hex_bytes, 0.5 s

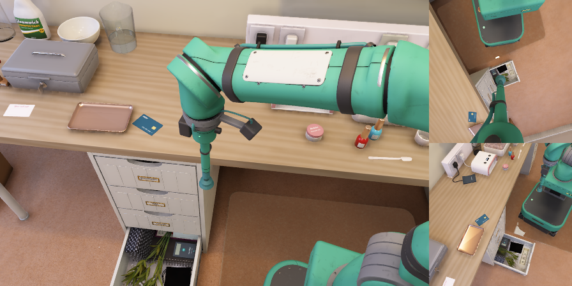R -21 649 414, 0 100 0, -35 0 -94, 40. Camera 1556, 0 78 63, 100 1 0

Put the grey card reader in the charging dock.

7887A5A688197F5A22000
